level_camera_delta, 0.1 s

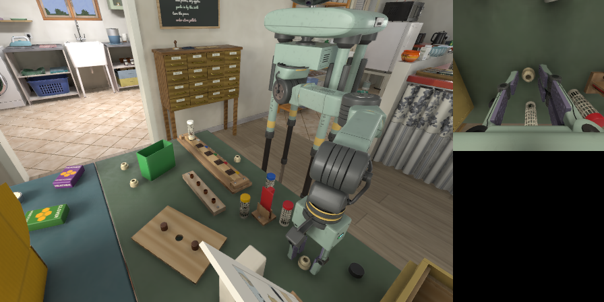R 182 443 271, 0 100 0, -58 0 82, 38. Camera 472, 1 53 85, 100 -1 0

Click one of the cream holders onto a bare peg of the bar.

R500500500500500500472
